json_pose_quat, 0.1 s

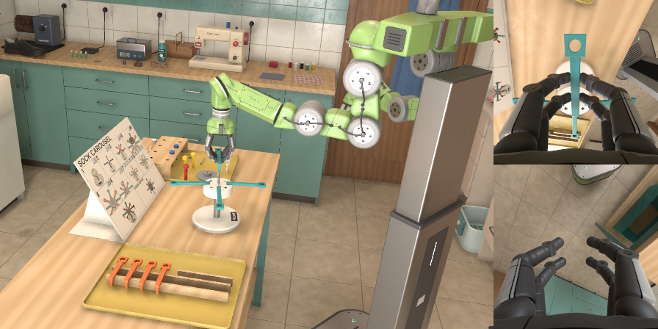R 448 -300 1052, 0 0 -100, 26 97 0, 34, tips 18 -25 146, 18 25 146, -18 25 146, -18 -24 147. L 461 427 1070, -1 0 -100, -62 -78 0, 7, tips 18 10 146, 18 -13 146, -18 -12 146, -18 11 146. Base. Camera -779 1463 1809, 66 -62 -43, -66 -75 7
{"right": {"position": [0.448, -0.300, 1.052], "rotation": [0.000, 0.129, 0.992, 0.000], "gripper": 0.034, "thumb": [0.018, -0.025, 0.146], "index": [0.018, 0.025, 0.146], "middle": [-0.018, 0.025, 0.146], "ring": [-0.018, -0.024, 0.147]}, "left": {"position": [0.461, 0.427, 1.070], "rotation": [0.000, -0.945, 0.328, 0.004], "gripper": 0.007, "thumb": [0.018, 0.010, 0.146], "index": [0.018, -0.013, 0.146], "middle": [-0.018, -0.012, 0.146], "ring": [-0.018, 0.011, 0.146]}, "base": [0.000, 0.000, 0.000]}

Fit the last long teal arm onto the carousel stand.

{"right": {"position": [0.448, -0.300, 1.053], "ring": [-0.018, -0.025, 0.147]}, "left": {"position": [0.464, 0.424, 1.052], "rotation": [0.001, -0.944, 0.329, 0.000], "gripper": 0.000, "thumb": [0.018, -0.019, 0.128], "index": [0.018, 0.030, 0.116], "middle": [-0.018, 0.029, 0.116], "ring": [-0.018, -0.030, 0.117]}}
